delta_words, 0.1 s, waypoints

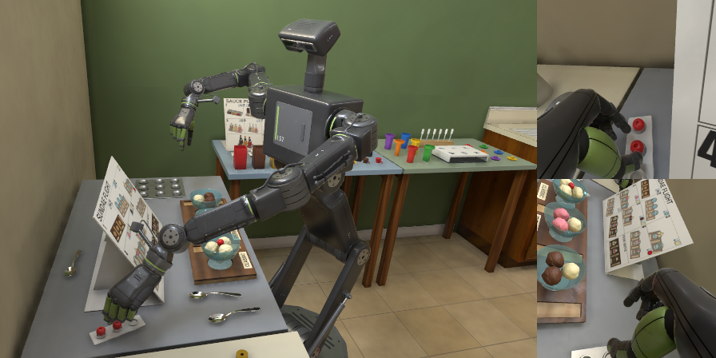R -279 487 1487, 0 100 0, -24 0 -97, 29, tips 15 16 125, 15 77 126, 6 43 74, -10 40 66, -22 39 59. L -299 677 759, -28 96 7, 49 9 86, 15, tips 15 -26 125, 15 -68 125, 7 -44 74, -10 -40 66, -21 -39 60. Base. Camera 722, 3 38 93, 100 -8 0

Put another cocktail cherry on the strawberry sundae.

R right 0 tipaway 0 close 1t500500500i500501500m500500499r500500499l501500499 L left 2 down 21 near 2 tipaway 0 open 1t500501500i500499500m499500499r500500500l499500500 B500500500
